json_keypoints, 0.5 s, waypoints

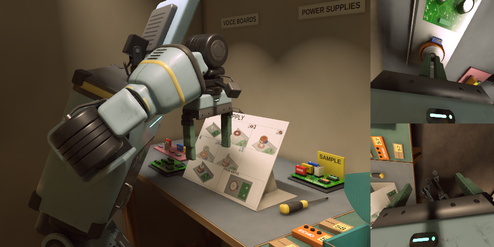R 368 -370 298, 0 0 -100, -57 -82 0, 110. L 357 614 66, 0 0 -100, -71 -70 0, 10. Base. Camera 444 -1173 518, -15 97 -20, 99 15 -5
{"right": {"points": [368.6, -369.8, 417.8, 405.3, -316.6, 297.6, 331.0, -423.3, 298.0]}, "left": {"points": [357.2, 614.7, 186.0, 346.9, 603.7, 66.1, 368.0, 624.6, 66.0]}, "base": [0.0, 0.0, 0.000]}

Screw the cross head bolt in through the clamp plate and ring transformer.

{"right": {"points": [368.8, -369.4, 417.8, 405.5, -316.3, 297.6, 331.2, -422.9, 298.0]}, "left": {"points": [356.4, 614.2, 186.3, 347.7, 615.9, 66.2, 367.3, 611.9, 66.4]}, "base": [0.2, -0.4, 0.000]}
